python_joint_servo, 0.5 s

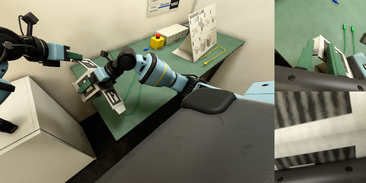R joints 74 34 -38 109 70 -67 36, 564 -82 878, 35 72 -60, 37 -70 -61, 92. L joints 108 9 -59 76 -108 62 6, 651 -93 985, 36 -69 -62, -82 -55 13, 24. Torso joints 336. Base. Camera 197 -48 1231, 50 -39 -77, -62 -78 0
right.servo_j([1.300, 0.595, -0.656, 1.906, 1.224, -1.161, 0.622])
right.gripper.move(0.092)
left.servo_j([1.888, 0.165, -1.033, 1.332, -1.892, 1.082, 0.100])
left.gripper.move(0.024)
torso.move(0.336)
base.move(0.000, 0.000, 0.000)

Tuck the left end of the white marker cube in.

right.servo_j([1.299, 0.596, -0.654, 1.909, 1.221, -1.158, 0.623])
right.gripper.move(0.085)
left.servo_j([1.718, 0.243, -0.948, 1.494, -1.989, 1.117, 0.927])
left.gripper.move(0.022)
